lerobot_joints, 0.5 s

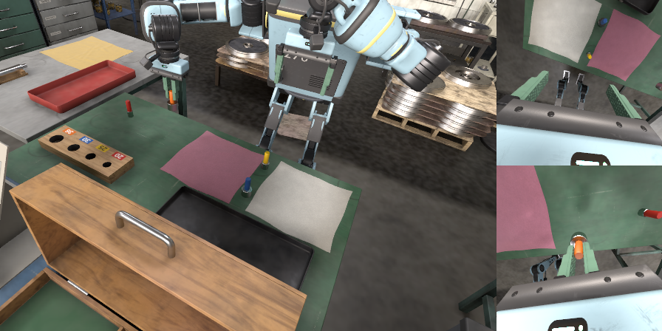R joints 97 70 -61 112 86 -99 42, 458 -379 143, 0 1 -100, -3 -100 -1, 15. L joints 125 11 -66 85 93 -115 76, 498 24 310, 0 0 -100, 0 -100 0, 110. Torso joints 356. Base. Camera 1186 89 634, -71 -17 -68, -33 94 11
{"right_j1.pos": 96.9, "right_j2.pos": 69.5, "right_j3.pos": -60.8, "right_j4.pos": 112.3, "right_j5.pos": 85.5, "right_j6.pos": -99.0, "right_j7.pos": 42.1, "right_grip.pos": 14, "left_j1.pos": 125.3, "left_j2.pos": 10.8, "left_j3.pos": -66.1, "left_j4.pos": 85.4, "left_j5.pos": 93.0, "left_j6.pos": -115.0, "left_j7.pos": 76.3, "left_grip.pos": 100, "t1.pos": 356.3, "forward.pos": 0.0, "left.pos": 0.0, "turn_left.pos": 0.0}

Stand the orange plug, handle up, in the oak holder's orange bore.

{"right_j1.pos": 95.9, "right_j2.pos": 72.9, "right_j3.pos": -60.1, "right_j4.pos": 112.3, "right_j5.pos": 86.3, "right_j6.pos": -98.1, "right_j7.pos": 37.6, "right_grip.pos": 0, "left_j1.pos": 125.3, "left_j2.pos": 10.8, "left_j3.pos": -66.1, "left_j4.pos": 85.5, "left_j5.pos": 93.0, "left_j6.pos": -115.0, "left_j7.pos": 76.3, "left_grip.pos": 100, "t1.pos": 356.3, "forward.pos": 0.0, "left.pos": 0.0, "turn_left.pos": 0.0}
